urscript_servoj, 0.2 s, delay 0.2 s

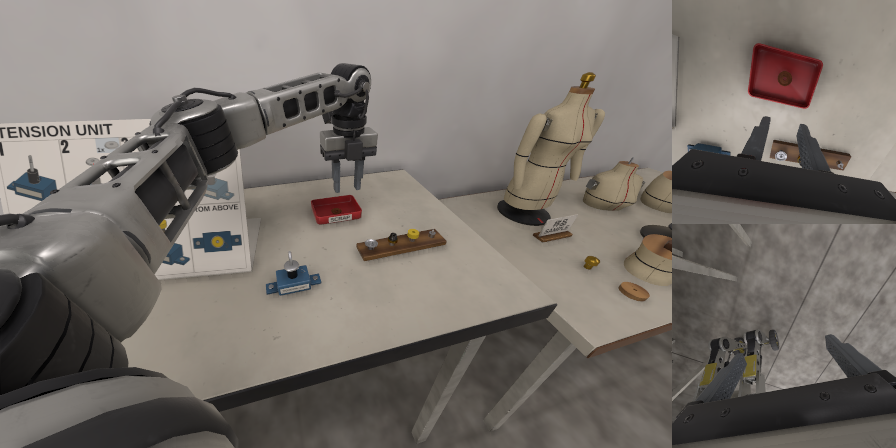R joints 7 101 8 126 108 -96 37, 303 -359 147, 0 0 -100, 0 -100 0, 110. L joints 95 44 -87 57 -91 97 66, 559 372 110, 0 0 -100, 80 -60 0, 38. Torso joints 357. Base. Head 38 36. Camera 109 54 396, 64 50 -58, 61 -79 0
servoj([0.1257, 1.7597, 0.1379, 2.1929, 1.8795, -1.6723, 0.6388]) # right
rq_move(0) # right
servoj([1.6582, 0.7756, -1.5179, 1.0019, -1.5835, 1.6982, 1.1562]) # left
rq_move(167) # left
set_torso([0.357])
set_base([0.000, 0.000, 0.0000])
set_head([0.6622, 0.6243])

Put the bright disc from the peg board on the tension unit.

servoj([0.1239, 1.7621, 0.1404, 2.1923, 1.8815, -1.6715, 0.6387]) # right
servoj([1.6619, 0.8239, -1.5476, 1.3752, -1.5261, 1.6720, 1.4843]) # left
set_base([0.000, 0.000, 0.0003])
set_head([0.6596, 0.6245])
